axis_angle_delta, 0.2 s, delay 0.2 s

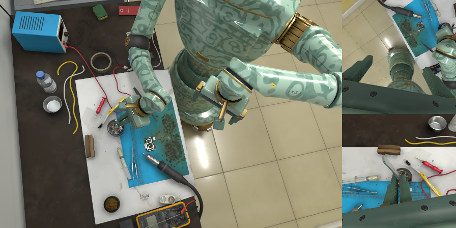R 561 -116 117, 46 -40 -79, -55 -83 10, 6. L 439 135 403, 0 0 -100, 0 -100 0, 110. Camera 752 92 1129, -30 -7 -95, -53 84 11

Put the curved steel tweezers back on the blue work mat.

right position: -1.3 2.2 1.0; rotation: -0.28 0.30 0.91 32.0; gripper: 0.5
left position: 0.0 0.0 0.0
